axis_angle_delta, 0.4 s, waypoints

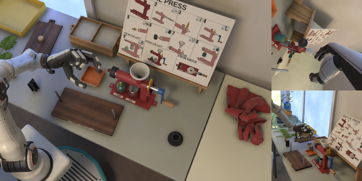R 485 -1 242, -11 -99 -8, 94 -13 32, 69, tips 21 21 176, 33 112 178, 9 112 178, -14 57 94, -30 56 85. Base. Camera 127 -540 1307, 36 29 -89, 62 -78 0

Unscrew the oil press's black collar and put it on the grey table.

position: 3.9 5.6 -2.7; rotation: -0.10 0.94 0.32 26.0; thumb: 0.0 0.0 0.0; index: 0.0 0.0 0.0; middle: 0.0 0.0 0.0; ring: 0.0 0.0 0.0; little: 0.1 0.0 0.0
